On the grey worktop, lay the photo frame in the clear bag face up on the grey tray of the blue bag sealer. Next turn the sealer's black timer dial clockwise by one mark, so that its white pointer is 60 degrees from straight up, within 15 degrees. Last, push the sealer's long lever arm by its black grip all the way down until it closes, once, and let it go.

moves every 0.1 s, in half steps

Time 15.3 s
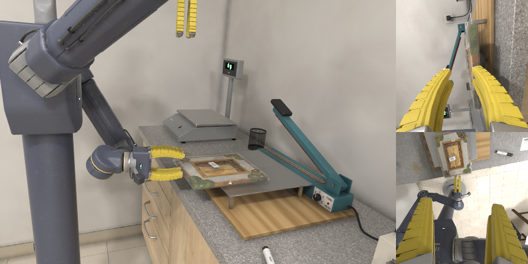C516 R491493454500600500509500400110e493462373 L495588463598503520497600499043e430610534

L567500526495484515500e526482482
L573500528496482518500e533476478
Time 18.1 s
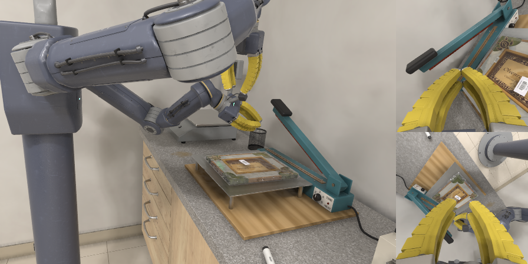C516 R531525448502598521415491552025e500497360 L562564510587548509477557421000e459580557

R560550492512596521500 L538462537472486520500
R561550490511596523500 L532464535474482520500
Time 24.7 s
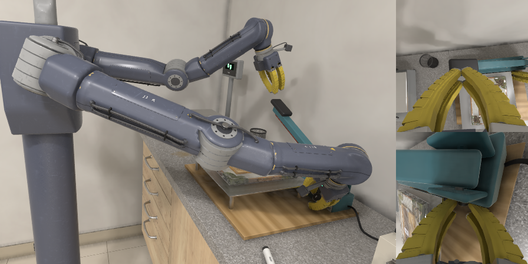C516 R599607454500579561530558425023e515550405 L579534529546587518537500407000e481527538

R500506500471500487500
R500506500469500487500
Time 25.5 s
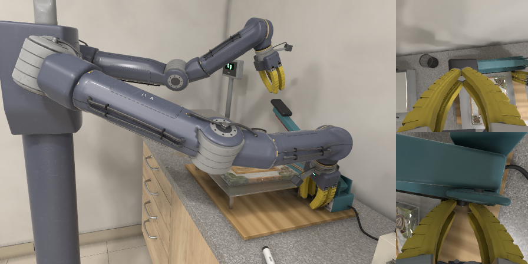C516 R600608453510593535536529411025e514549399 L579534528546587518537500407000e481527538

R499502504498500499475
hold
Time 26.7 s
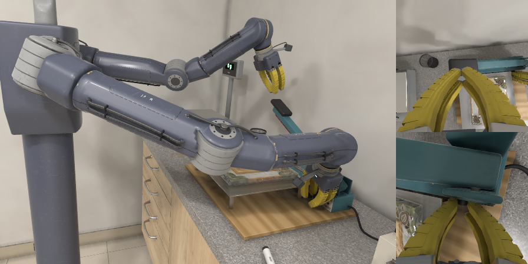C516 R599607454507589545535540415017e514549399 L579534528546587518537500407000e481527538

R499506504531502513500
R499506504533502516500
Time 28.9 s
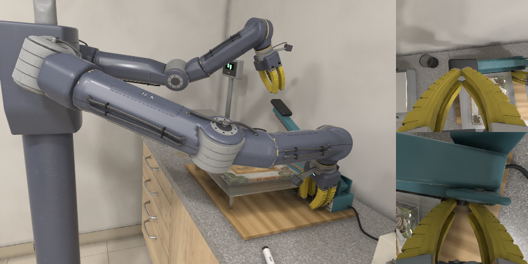C516 R599608453510593535536529411025e514548399 L579534528546587518537500407000e481527538

hold
hold
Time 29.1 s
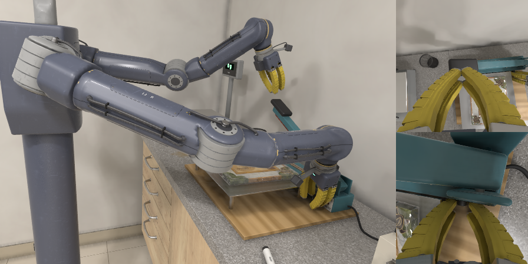C516 R599608454510593535536530412021e514548399 L579534528546587518537500407000e481527538

hold
hold
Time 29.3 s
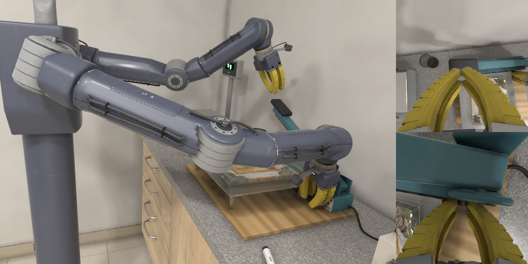C516 R599608454510593535536529411019e514548399 L579534528546587518537500407000e481527538

hold
hold
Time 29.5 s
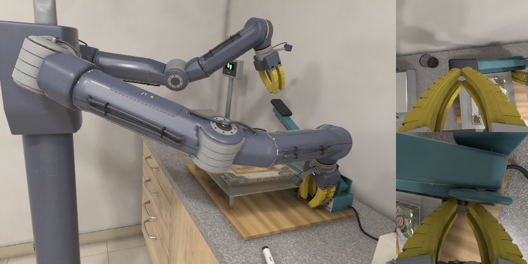C516 R599608454510593535536529411018e514548399 L579534528546587518537500407000e481527538

hold
R501504503509502503500
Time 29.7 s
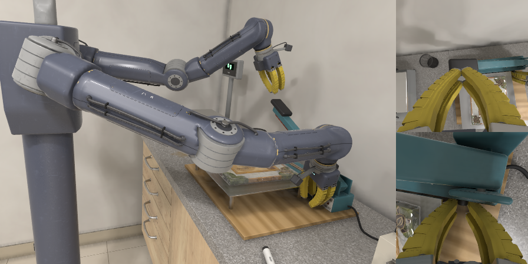C516 R599608454510593535536529411017e514548399 L579534528546587518537500407000e481527538

R501504503521502507500
R501504503528500512500
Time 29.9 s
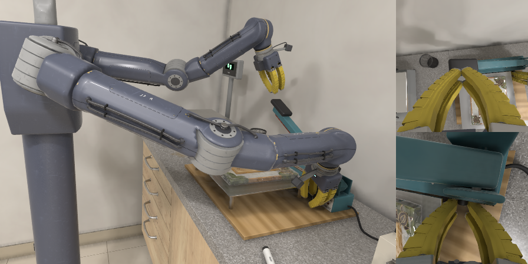C516 R599608454507590544535539415017e514549398 L579534528546587518537500407000e481527538

R501504503528500512500
R501504503526500511500
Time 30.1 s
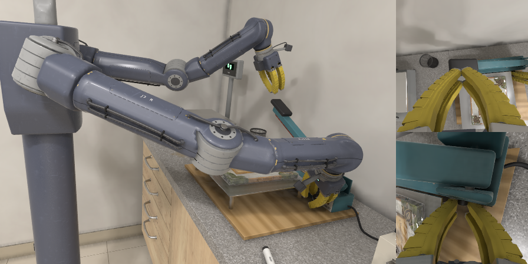C516 R599608454504585552533548419017e514550400 L579534528546587518537500407000e481527538

R501502503522502510510
R501502503513500507507
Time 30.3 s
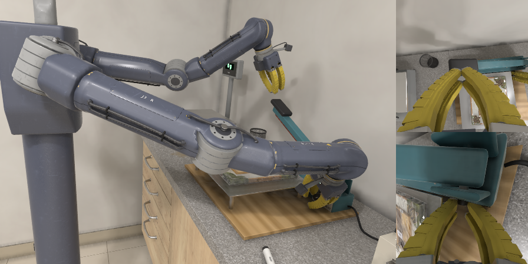C516 R599607454501581559531555423017e514550401 L579534528546587518537500407000e481527538

hold
hold
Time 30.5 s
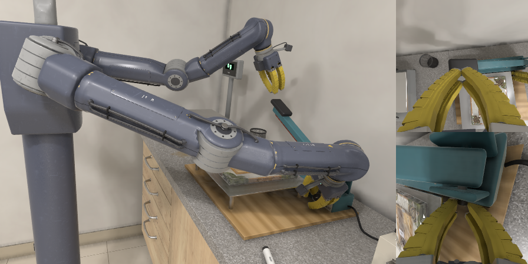C516 R599607454501581559531556423022e515550403 L579534528546587518537500407000e481527538

hold
hold
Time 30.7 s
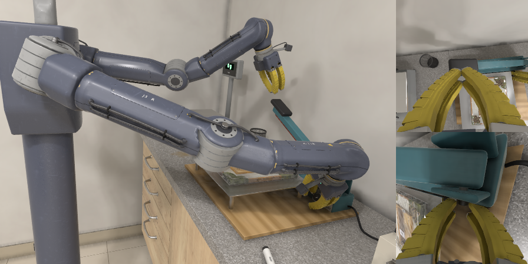C516 R599607454500581559531556423024e515549403 L579534528546587518537500407000e481527538

R500504500
R499492491495502496500
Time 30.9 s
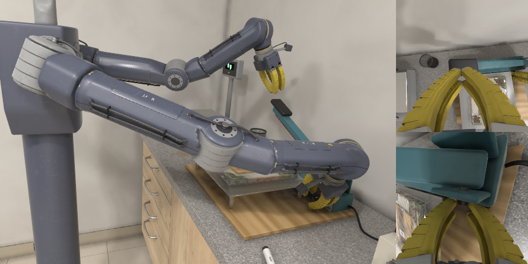C516 R599607454500581558531555423025e515549403 L579534528546587518537500407000e481527538

R499476480491502495500
R499456466500500500500
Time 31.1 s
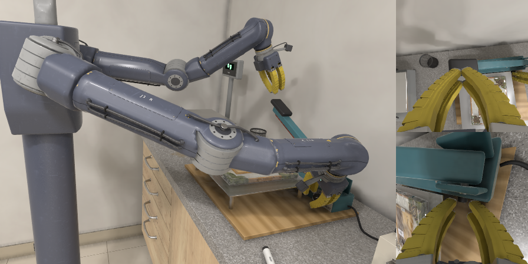C516 R599604451503583555532552420025e514549399 L579534528546587518537500407000e481527538

R498444457511500504540
R484434450508500503540e485486440
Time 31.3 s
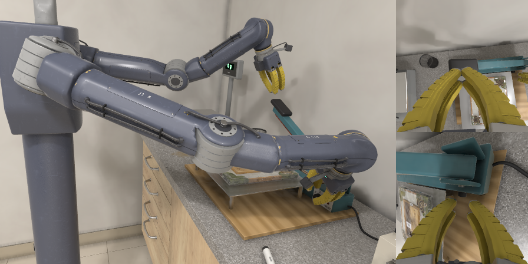C516 R599598447501581559531556423025e514547395 L580534528546587518537500407000e481527538

R466424447496500499540
R452422451485498495540
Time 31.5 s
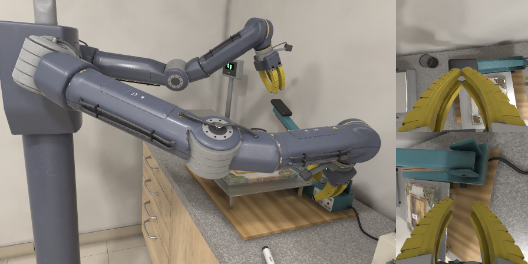C516 R594590441502583556531553421043e511545386 L579534528546587518537500407000e481527538

R445430457479498493540
R453444466479500493540
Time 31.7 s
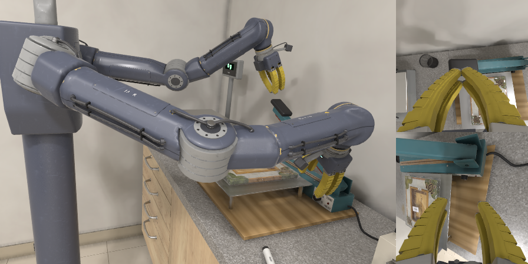C516 R589583437505587549533545417070e508542376 L579534528546587518537500407000e481527538

R466460477485500495540
R483480490494498498533
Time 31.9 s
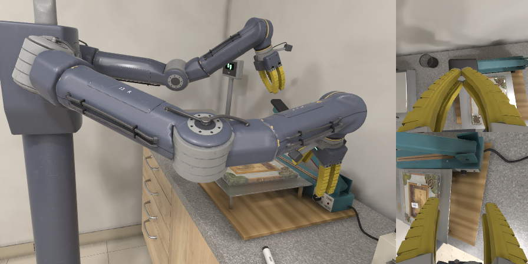C516 R586579435507589545534540415097e506540371 L579534528546587518537500407000e481527538

hold
R500500500499500502500
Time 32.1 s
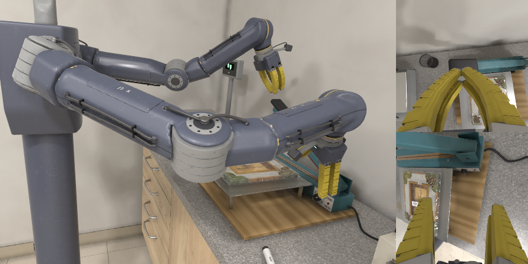C516 R585579434507589545534540415110e505540370 L579534528546587518537500407000e481527538

hold
hold
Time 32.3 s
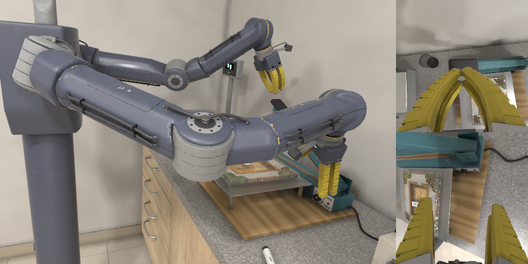C516 R586579435506589545534540415110e505539370 L579534528546587518537500407000e481527538

hold
L523512508
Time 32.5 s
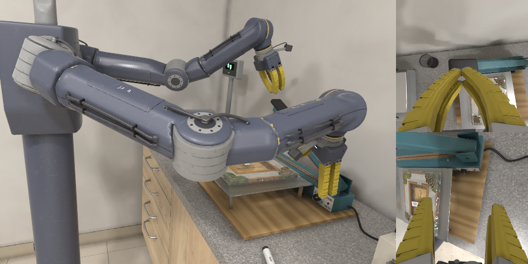C516 R586579435506589545534540415110e505539370 L580534528546587518537500407000e481527538

L543524517
L547532523
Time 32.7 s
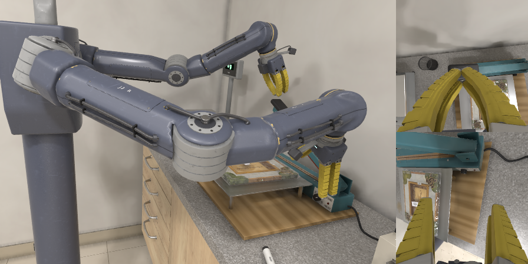C516 R586579435506589545534540415110e505539370 L585537531546587519537500407000e482523538

L538536518
L524540511
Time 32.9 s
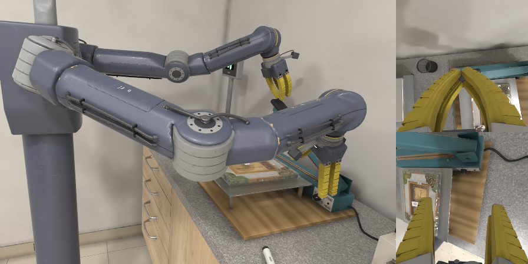C516 R586579435506589545534540415110e505539370 L588541532546587519537500407000e482519538

L511544506
L498558512
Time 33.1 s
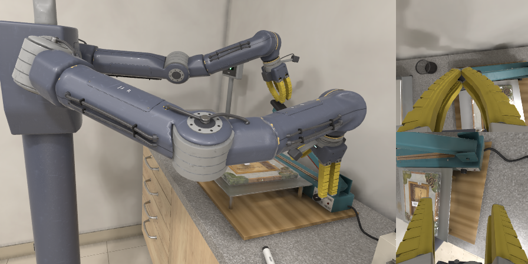C516 R585579435506589545534540415110e505539370 L589544533546587519537501407000e482520538

L494578521
L491594526
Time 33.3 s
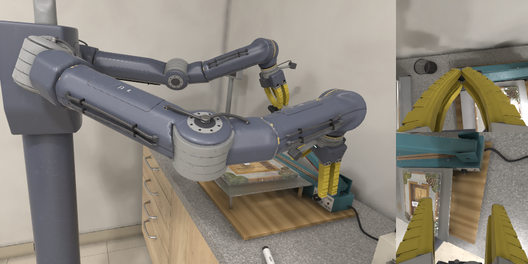C516 R586579435506589545534540415110e506539370 L588552536546587519537501407000e481527541

L491598526
L492602523
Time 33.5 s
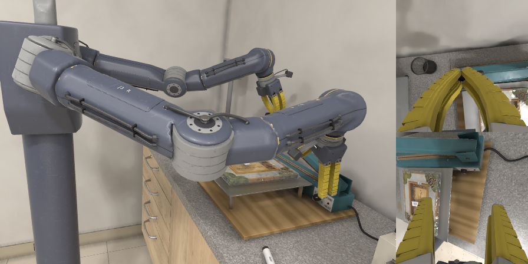C516 R585579435506589545534540415110e505539370 L587560539546587519537501407000e480535544

L493602519
L495602515
